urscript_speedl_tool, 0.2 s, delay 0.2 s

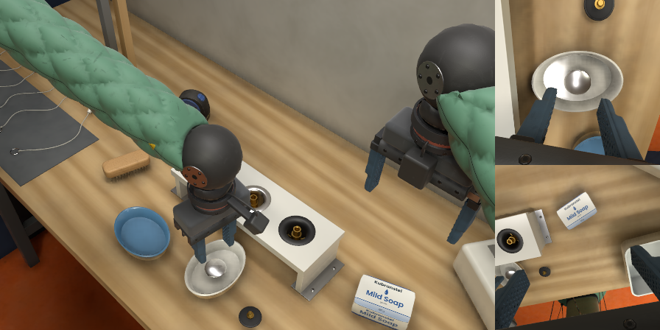R 215 516 422, 0 100 0, 73 0 -69, 110. L -44 717 498, 0 100 0, -79 0 -61, 45. Camera 802, 1 72 69, 100 -1 0

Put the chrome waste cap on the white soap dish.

speedl(in_tool([0.000, 0.000, 0.000, 0.00, 0.00, 0.00]), a=5) # right
rq_move(0) # right
speedl(in_tool([-0.001, 0.000, -0.131, 0.00, 0.01, -0.02]), a=5) # left
rq_move(45) # left
